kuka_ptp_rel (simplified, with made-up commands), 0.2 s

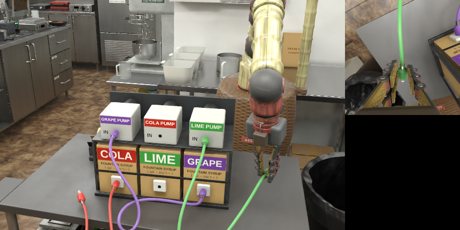R joints -5 48 14 54 6 78 20, 735 95 166, -26 8 -96, -29 -96 0, 20. Torso joints 293. Base. Camera 1663 104 697, -89 -27 -38, -29 96 0

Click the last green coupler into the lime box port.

PTP_REL {A1 -0.70, A2 -0.89, A3 -2.19, A4 -1.69, A5 -1.48, A6 4.30, A7 -3.28}
GRIP(0.0)
